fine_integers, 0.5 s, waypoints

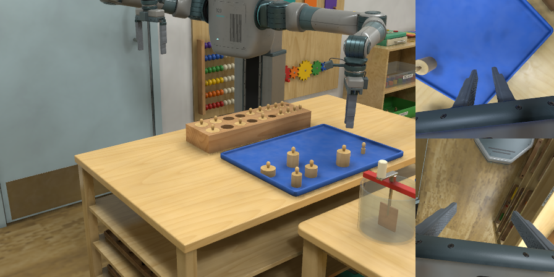R 511 -109 1017, 0 0 -100, 0 100 0, 128. L 425 764 856, -1 -2 -100, -85 -53 2, 34. Base. Camera 1993 1497 1432, -70 -62 -35, -66 76 -1
51063,-10877,101737,-1,-31402,21,12800,42484,76369,85583,27324,-15052,64,3367,0,0,0

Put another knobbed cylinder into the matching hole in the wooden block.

51039,-10913,101742,0,-31385,9,12800,45121,83453,82717,27470,-15143,5,3418,2,16,-5
